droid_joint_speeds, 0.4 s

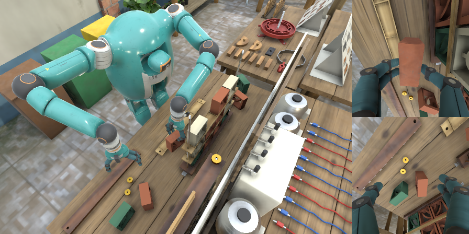R joints 92 95 -103 110 -85 61 149, 402 -428 218, 9 -1 -100, 46 89 3, 118, tips 0 -69 146, 12 67 147, -12 67 147. L joints 98 10 -91 70 -83 68 77, 415 -138 158, -3 -9 -100, 100 -2 -3, 38, tips 0 28 145, 12 -28 146, -12 -28 146. Torso joints 486. Base. Camera 839 -498 1049, -46 40 -80, 68 73 -3

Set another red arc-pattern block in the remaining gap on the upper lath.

[0.00, 0.00, 0.00, 0.00, 0.00, 0.00, 0.00, 0.06, 0.000, 0.000, 0.000, 0.000, 0.000, 0.000, 0.000, 0.000, 0.000, 0.30, 0.16, 0.33, 0.04, 0.28, 0.49, -1.39, 0.82, 0.000, 0.000, 0.000, 0.000, 0.000, 0.000, 0.000, 0.000, 0.000, 0.000, 0.000, 0.000, 0.000]
